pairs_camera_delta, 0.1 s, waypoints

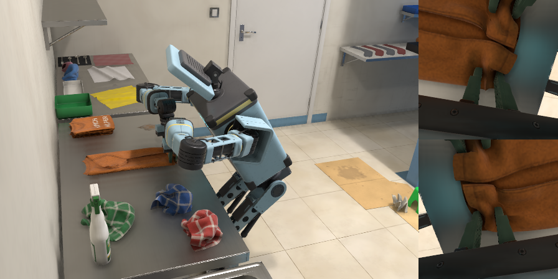R -193 44 2000, 2 96 29, -95 11 -30, 22. L -163 91 1912, -13 72 68, 95 -10 29, 21. Base. Camera 1887, 3 -89 -46

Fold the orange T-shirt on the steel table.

R: position x=-6 y=+4 z=+0 rotation rx=+0.2 ry=+0.2 rz=-0.2 grip=-15 | L: position x=-6 y=+3 z=-1 rotation rx=-0.3 ry=+0.1 rz=-0.3 grip=-13 | base forward=+0 left=+0 turn_left=+0.0
